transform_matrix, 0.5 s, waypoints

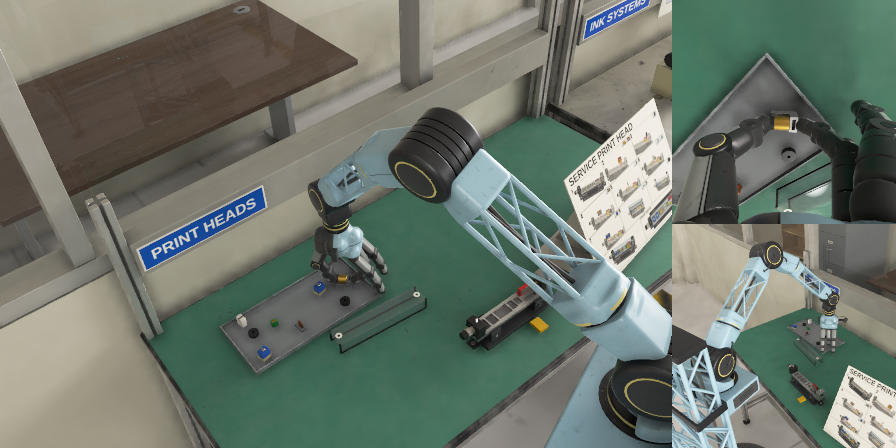R 784 -100 32, 0 -3 -100, -90 -44 1, 31, tips 0 -28 175, 30 96 176, 0 26 177, -30 96 176. Base. Camera 52 789 1279, 47 -56 -68, -81 -57 -8
matrix: 0.441 -0.897 -0.002 0.784 -0.897 -0.441 -0.028 -0.100 0.024 0.014 -1.000 0.032; gripper: 0.031; thumb: 0.000 -0.028 0.175; index: 0.030 0.096 0.176; middle: 0.000 0.026 0.177; ring: -0.030 0.096 0.176
base: 0.000 0.000 0.000

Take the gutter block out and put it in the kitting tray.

matrix: 0.441 -0.897 -0.001 0.784 -0.897 -0.441 -0.028 -0.100 0.024 0.013 -1.000 0.033; gripper: 0.033; thumb: 0.000 -0.029 0.175; index: 0.030 0.095 0.176; middle: 0.000 0.027 0.177
